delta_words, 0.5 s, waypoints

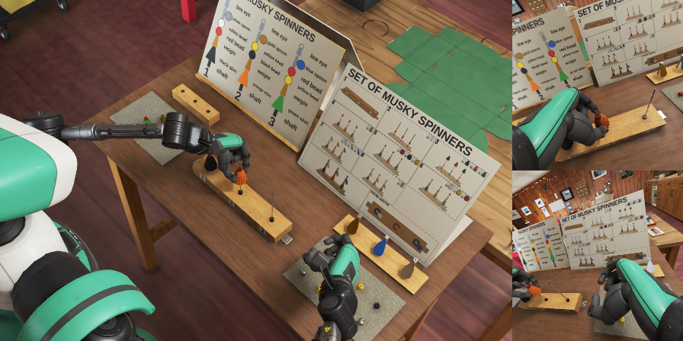R 135 1026 581, -47 58 67, 81 -1 58, 11, tips 18 28 106, 18 65 107, 6 43 74, -10 40 66, -22 39 60. L -34 1070 802, 26 94 -24, -66 -1 -75, 11, tips 14 -28 124, 15 -65 125, 7 -45 63, -10 -43 56, -22 -42 51. Base. Camera 1181, 0 80 60, 100 -1 0

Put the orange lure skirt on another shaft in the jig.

R right 0 close 1t500500500i500499500m500500500r500500501l501500501 L down 49 tipaway 0 close 11t500496499i501505499m500500500r500501501l500500500 B500500500
